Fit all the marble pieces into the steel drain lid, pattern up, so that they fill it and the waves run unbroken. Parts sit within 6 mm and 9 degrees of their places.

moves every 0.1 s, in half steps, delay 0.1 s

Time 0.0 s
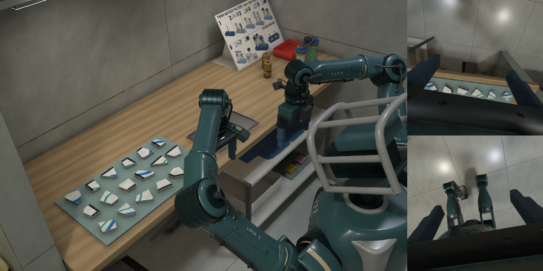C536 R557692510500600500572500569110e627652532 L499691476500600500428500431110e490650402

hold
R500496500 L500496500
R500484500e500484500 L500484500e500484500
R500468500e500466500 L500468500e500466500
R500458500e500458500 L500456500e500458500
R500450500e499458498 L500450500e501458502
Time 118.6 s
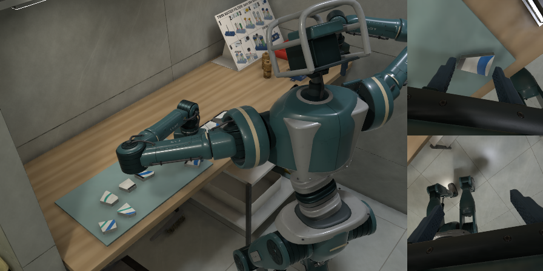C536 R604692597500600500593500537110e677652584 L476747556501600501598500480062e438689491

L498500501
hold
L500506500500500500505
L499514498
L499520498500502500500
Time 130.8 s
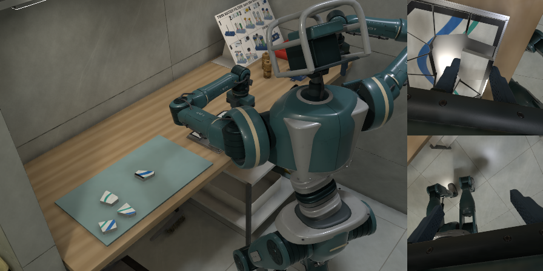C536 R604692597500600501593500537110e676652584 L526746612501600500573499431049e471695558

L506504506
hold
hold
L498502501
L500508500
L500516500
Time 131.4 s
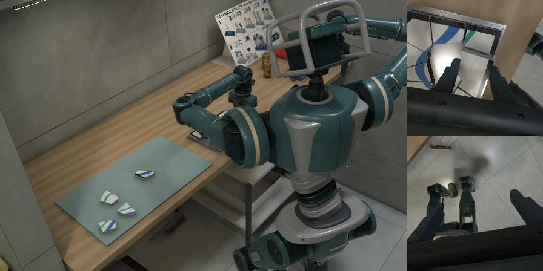C536 R604692597500600501593500537110e677652584 L527747614501600500573499431049e474696560

L500520500
L504516498
L504510495
L503506496
L500504500
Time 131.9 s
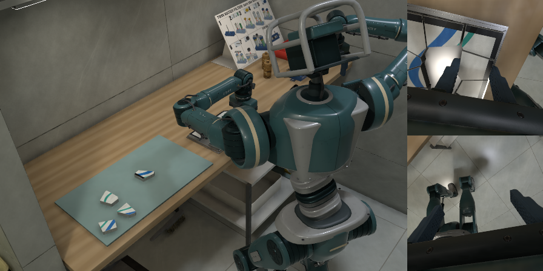C536 R604692597500600501593500537110e677652584 L528751613501600500573499431049e474698559

hold
L500500500
hold
hold
L500500500500500500510
L500500500500500500508
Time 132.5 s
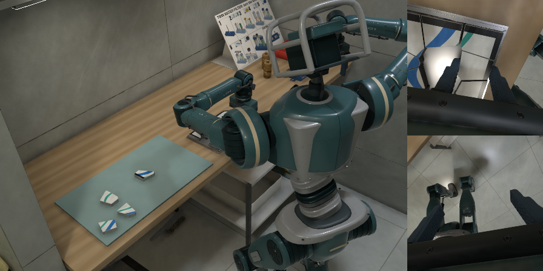C536 R604692597500600501593500537110e677652584 L528752613501600500573499431049e474698559

hold
hold
L500498500
L500490500
L499480498500498500500
L491472491500488500500
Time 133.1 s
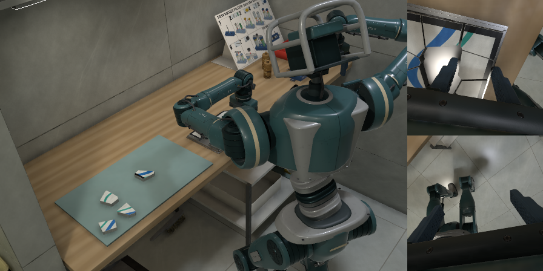C536 R604692597500600501593500537110e677652584 L528751613501600500573500431057e474698559

L480470484500480500500
L460476467500474500500
L439484451498468501500
L423490437499468498500
L411496428499468498500
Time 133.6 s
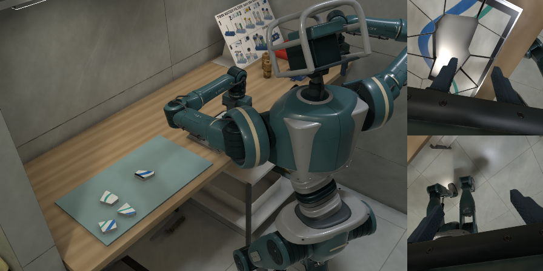C536 R604692597500600500593500537110e677652584 L519744606501600501585500447057e465695553

L406500424498468501500
L408500423498468501500
L408500423498468501500
L406500424498468501500
L407500425500468500500
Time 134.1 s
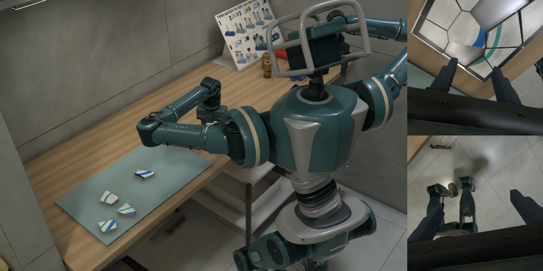C536 R604692597500600500593500537110e677652584 L493744586501600501597499476057e445695527

L406502424499468498500
L408500423497470499500
L406500424498468501500
L409500424500468500500
L409500424500468500500
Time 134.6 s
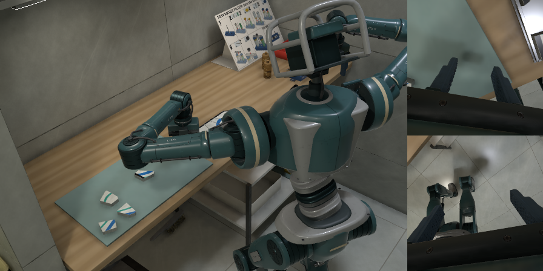C536 R604692597500600500593500537110e677652584 L467744565501600501600499507057e437690495

L406500424498468501500
L406500424498468501500
L406500424500468500500
L406500424500468500500
L406500424500468500500
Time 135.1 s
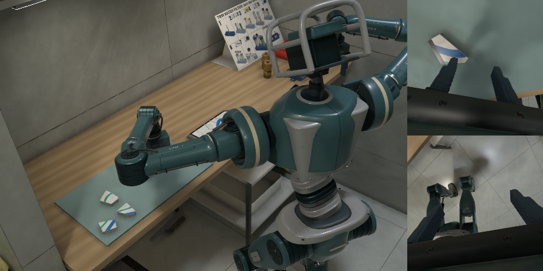C536 R604692597500600500593500537110e677652584 L441744544501600501593499537057e442680468

L409500424499470503500e523484454
L409502424499468503500
L410506426500468500500
L419510430500468500500
L433512443500468500500
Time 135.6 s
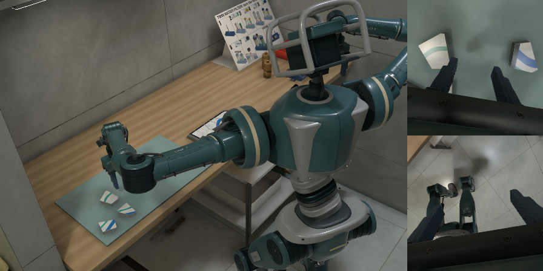C536 R604692597500600501593500537110e677652584 L415744523501600501577499563057e448675456

L452512462498472501500
L472512479498478501500
L488508491501486502500
hold
L500500500
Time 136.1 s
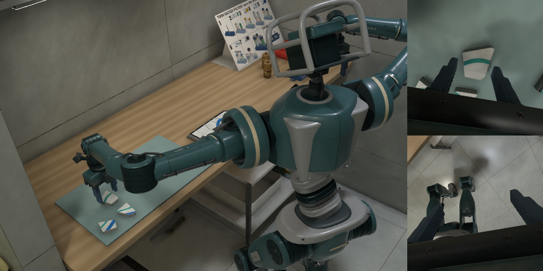C536 R604692597500600501593500537110e677652584 L404747513500600502560499580057e449674455

hold
L501502502
L503510501
L503518501497500499500
L503520501
L500516500500500500500
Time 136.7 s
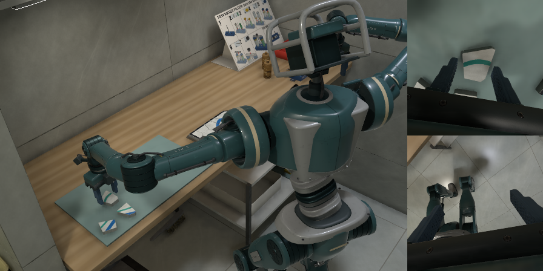C536 R604692597500600501593500537110e677652584 L404749513500600501560499580057e448675455

L499508498
hold
hold
L500500500500500500484
hold
hold
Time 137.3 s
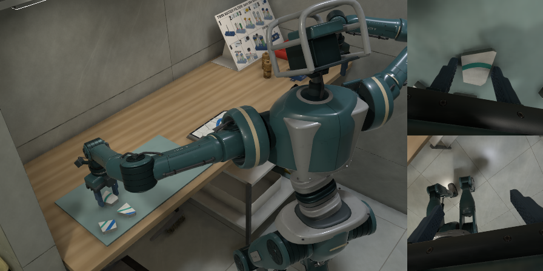C536 R604692597500600501593500537110e677652584 L404752513500600501560499580056e448675456

hold
L500498500
L500488500500500500493
L501476502500500500504
L509470509500502500500
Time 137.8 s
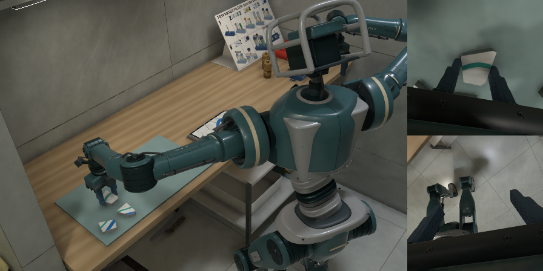C536 R604692597500600501593500537110e677652584 L404751513500600501560499580046e448675456

L520470521500504500500
L539478538500506500500
L557486555500506500500
L572492570500506500500
L583494582499508498500
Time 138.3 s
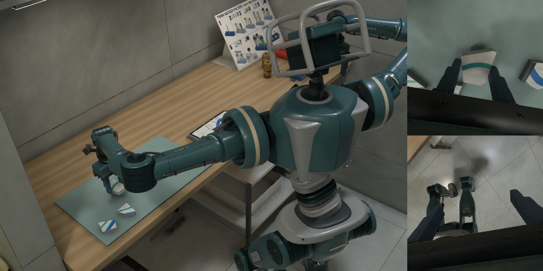C536 R604692597500600501593500537110e677652584 L410744520500600501563499578046e448674456

L587498585499508498500
L588500587502506499500
L587500585502506499500
L587500585500506500500
L588498587500506500500
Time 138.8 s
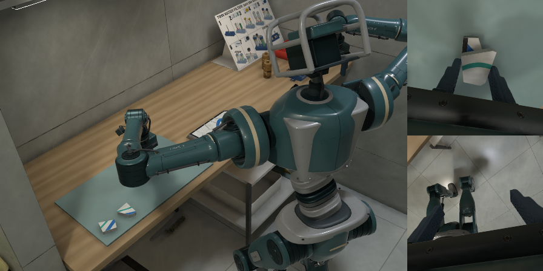C536 R604692597500600501593500537110e677652584 L436744544501600501568499573046e442680469

L590498586500508500500e481532595
L588500587500508500500e486522601
L588500587502506499500e496522609
L589500584501506497500
L586500583500506500500
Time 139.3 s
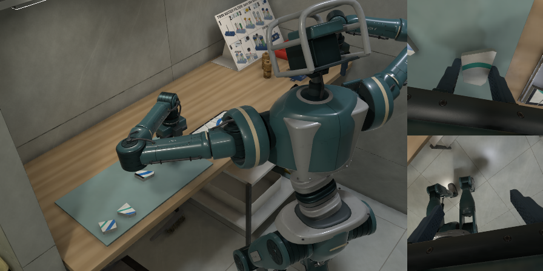C536 R604692597500600501593500537110e677652584 L461743568501600500573499569046e437689496

L588500587500508500500
L590500586500508500500
L589500584502506499500
L587500585502506499500
L587502585502506499500
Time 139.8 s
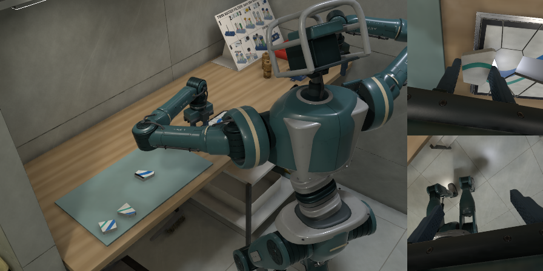C536 R604692597500600501593500537110e676652584 L486744591501600500577499564046e445695527

L586504583502506499500
L578508576500508500500
L563512561501508502500
L543512542503506501500
L525512525502504499500
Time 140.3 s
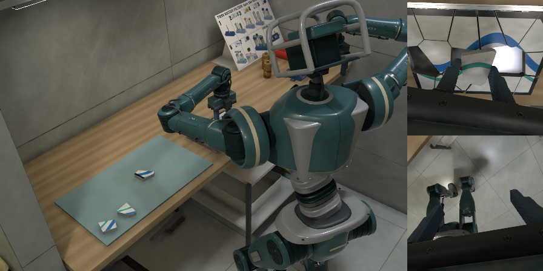C536 R604692597500600501593500537110e676652584 L508745612501600499581500558046e463696552

L509508513
L502502504502502499500
hold
hold
L500502500
